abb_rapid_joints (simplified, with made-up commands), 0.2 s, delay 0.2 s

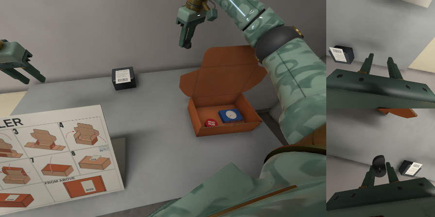R joints 96 49 -57 74 128 -137 59, 603 -386 267, 17 4 -98, -23 97 0, 31. L joints 102 21 -71 58 113 -112 51, 686 173 233, 23 -9 -97, 34 94 -1, 40. Torso joints 252. Base. Camera 170 -38 500, 55 -31 -78, -49 -87 0
T_ROB_R: MoveAbsJ [96.4,49.1,-56.6,74.2,128.1,-136.8,58.7], v10, fine, tool0;
T_ROB_R: g_MoveTo 30.8;
T_ROB_L: MoveAbsJ [101.9,21.3,-71.5,57.8,113.2,-112.0,51.4], v10, fine, tool0;
T_ROB_L: g_MoveTo 40.1;
Set_torso [251.8];
Set_base [0.0,0.0,0.0];

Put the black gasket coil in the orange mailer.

T_ROB_R: MoveAbsJ [96.5,49.0,-56.7,74.2,128.2,-136.9,58.9], v500, fine, tool0;
T_ROB_R: g_MoveTo 29.7;
T_ROB_L: MoveAbsJ [101.9,21.5,-71.4,57.9,113.2,-111.9,51.3], v500, fine, tool0;
Set_base [-42.3,-86.6,-7.6];
